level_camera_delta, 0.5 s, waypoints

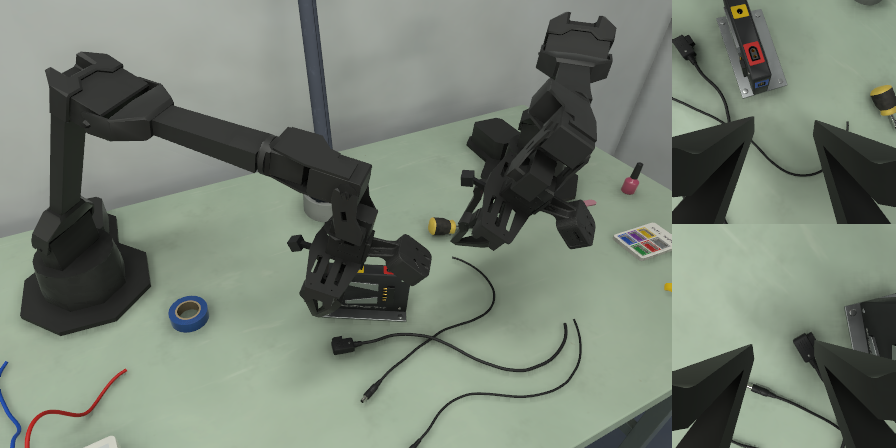R -13 515 455, -17 99 3, 25 1 97, 37. L 185 459 538, -35 89 30, 43 -13 89, 36. Camera 646, 0 64 77, 100 -1 0

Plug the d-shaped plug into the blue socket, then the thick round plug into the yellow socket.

R548588518510445506500 L522542473528452515500
